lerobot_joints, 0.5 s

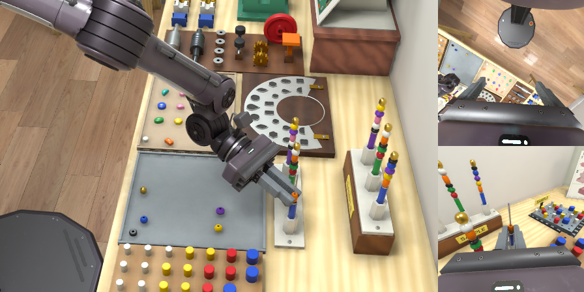R joints 76 50 -127 74 -52 -71 8, 531 -570 98, 41 -87 -28, -90 -44 3, 12. L joints 155 7 -109 116 -46 53 -150, 304 -52 413, 0 0 -100, 0 100 0, 110. Torso joints 857. Base. Camera 85 -1170 922, 32 65 -69, 90 -43 2
{"right_j1.pos": 76.2, "right_j2.pos": 49.6, "right_j3.pos": -126.5, "right_j4.pos": 73.8, "right_j5.pos": -51.9, "right_j6.pos": -70.8, "right_j7.pos": 8.2, "right_grip.pos": 11, "left_j1.pos": 155.1, "left_j2.pos": 6.8, "left_j3.pos": -108.6, "left_j4.pos": 115.7, "left_j5.pos": -46.0, "left_j6.pos": 52.8, "left_j7.pos": -150.2, "left_grip.pos": 100, "t1.pos": 856.8, "forward.pos": 0.0, "left.pos": 0.0, "turn_left.pos": 0.0}

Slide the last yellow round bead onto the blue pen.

{"right_j1.pos": 75.8, "right_j2.pos": 50.2, "right_j3.pos": -125.0, "right_j4.pos": 75.1, "right_j5.pos": -53.6, "right_j6.pos": -71.9, "right_j7.pos": 8.8, "right_grip.pos": 23, "left_j1.pos": 155.1, "left_j2.pos": 6.9, "left_j3.pos": -108.6, "left_j4.pos": 115.8, "left_j5.pos": -46.1, "left_j6.pos": 52.8, "left_j7.pos": -150.2, "left_grip.pos": 100, "t1.pos": 856.8, "forward.pos": 0.0, "left.pos": 0.0, "turn_left.pos": 0.0}
